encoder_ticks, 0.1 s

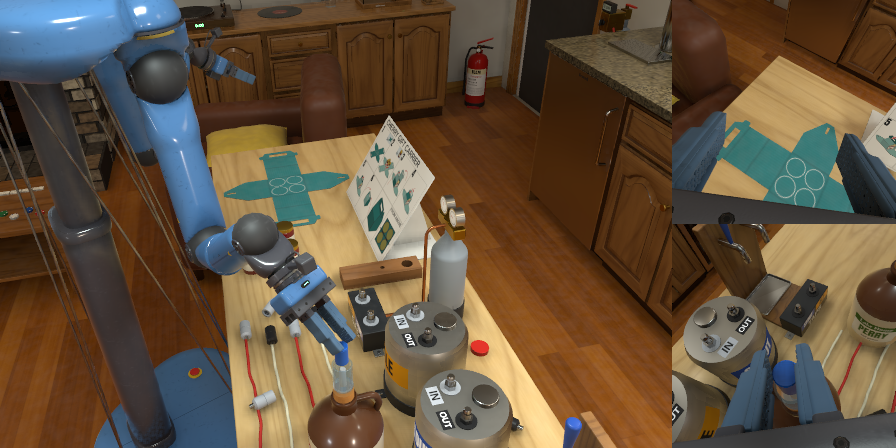R joints 91 12 118 15 -82 165, 131 -756 348, 24 -73 -64, -95 -32 0, 22. L joints 30 3 137 22 -88 163, 510 373 394, 82 5 -57, 6 -100 0, 94. Torso joints 777. Base. Camera -236 -1357 1051, 44 71 -56, 83 -55 -5
3078,2185,3394,2214,1116,3928,22,2393,2083,3612,2293,1042,3904,94,777,0,0,2048

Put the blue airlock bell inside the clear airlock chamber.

3078,2177,3388,2214,1130,3925,19,2393,2083,3612,2292,1042,3905,94,776,0,0,2048
